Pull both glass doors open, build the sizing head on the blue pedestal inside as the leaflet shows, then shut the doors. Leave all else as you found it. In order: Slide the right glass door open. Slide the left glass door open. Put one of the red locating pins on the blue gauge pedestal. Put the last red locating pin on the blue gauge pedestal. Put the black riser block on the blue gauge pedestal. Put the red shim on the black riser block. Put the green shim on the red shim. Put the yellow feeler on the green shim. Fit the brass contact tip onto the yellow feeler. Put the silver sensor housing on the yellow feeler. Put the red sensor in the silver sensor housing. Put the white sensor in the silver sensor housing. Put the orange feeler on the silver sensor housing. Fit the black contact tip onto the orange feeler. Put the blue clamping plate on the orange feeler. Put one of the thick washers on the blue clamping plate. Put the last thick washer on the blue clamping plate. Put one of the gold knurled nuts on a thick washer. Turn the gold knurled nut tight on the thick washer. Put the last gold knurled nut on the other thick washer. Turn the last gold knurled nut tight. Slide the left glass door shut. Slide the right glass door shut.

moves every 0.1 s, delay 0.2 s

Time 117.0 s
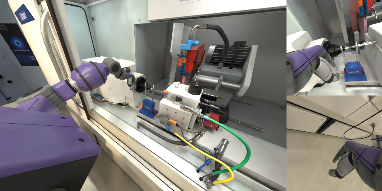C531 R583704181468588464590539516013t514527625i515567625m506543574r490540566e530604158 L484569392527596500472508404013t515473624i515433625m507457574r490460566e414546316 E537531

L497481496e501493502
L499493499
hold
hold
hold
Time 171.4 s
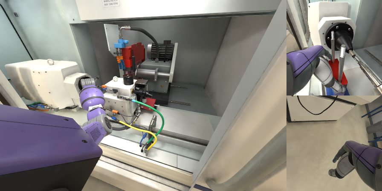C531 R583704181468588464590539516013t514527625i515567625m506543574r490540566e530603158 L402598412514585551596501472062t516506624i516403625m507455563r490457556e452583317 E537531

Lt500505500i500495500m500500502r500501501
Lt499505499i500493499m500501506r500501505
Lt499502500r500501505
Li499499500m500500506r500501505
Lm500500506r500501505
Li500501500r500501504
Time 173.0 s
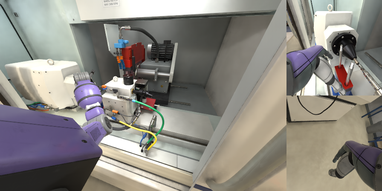C531 R583704181468588464590539516013t514527625i515567625m506543574r490540566e530603158 L400581404514585551596501472070t515511623i515396624m507456574r490460566e451580319 E537531

L497452493
L498461496
L499470497
L500483499
hold
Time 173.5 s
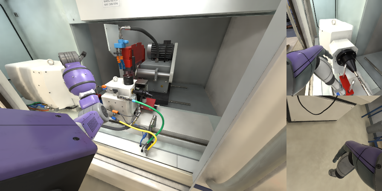C531 R583704181468588464590539516013t514527625i515567625m506543574r490540566e530603158 L398558399514585551596501472070t515511623i515396624m507456574r490460566e448569325 E537531

hold
hold
B497500503
B487500511
B474500522
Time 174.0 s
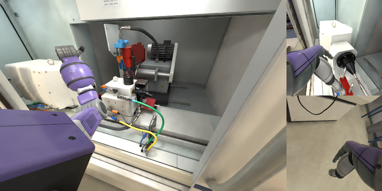C531 R583704180468588464590539516013t514527625i515567625m506543574r490540566e530603158 L398555399514585551596501472070t515511623i515396624m507456574r490460566e447568325 E537531

B460500534
B448499544
B441498551
B436497555
B434497556
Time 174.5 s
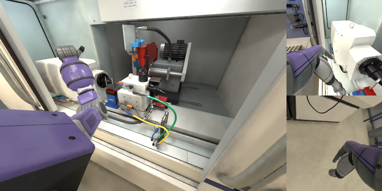C532 R583703180468588464590539516013t514527625i515567625m506543574r490540566e530603158 L398555399514585551596501472070t515511623i515396624m507456574r490460566e448568325 E537531

B437498553
B442498550
B452499542
B462499533
B477500520
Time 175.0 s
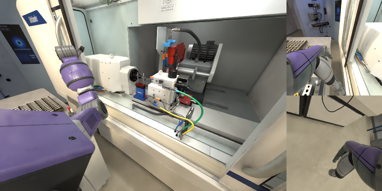C531 R583704181468588464591539516013t514527625i515567625m506543574r490540566e531603159 L398555399515585551596501471070t515511623i515396624m507456574r490460566e448568326 E537531

B490500509
hold
hold
hold
hold
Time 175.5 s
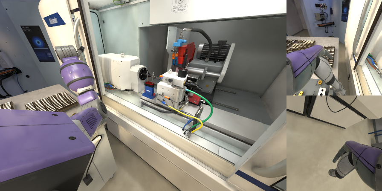C532 R583704180468588464590539516013t514527625i515567625m506543574r490540566e530603158 L398555399514585551596501471070t515511623i515396624m507456574r490460566e447568325 E537531

hold
hold
hold
L496501487498496499500t500499501i500501501
L490503472496491499500
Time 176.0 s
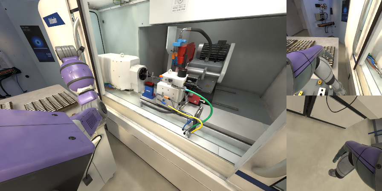C531 R583704181468588464590539516013t514527625i515567625m506543574r490540566e530603158 L398555399514585551596501472070t515511623i515396624m507456574r490460566e448568325 E537531

L485505458494487498500
L483507452492485498500
L481509449491483497500e498508495
L482510451491482497500e509503500
L483512454491482498500e518498505
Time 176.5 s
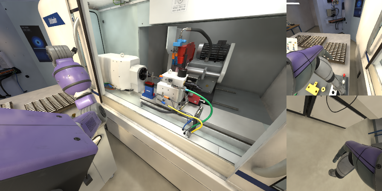C531 R583704181468588464590539516013t514527625i515567625m506543574r490540566e530603158 L391558379506589545600496494068t515510623i515397625m507456574r490460566e447572323 E537531

L485513456491482498500e521495507
L486514459490483497500e519493506
L486515462490483497500e516492505
L487517466490482498500e514492505
L488519468491482498500e514493505
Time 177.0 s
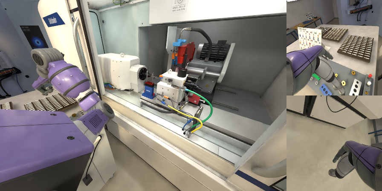C531 R583704181468588464591539516013t514527625i515567625m506543574r490540566e530603158 L383565356499595532597492525068t515510623i515397625m507456574r490460566e456570325 E537531

L489521469491483498500e509496503
L488525468491483498500e501503498
L487531465491483498500
L485535461492484498500
L485537461493486498500
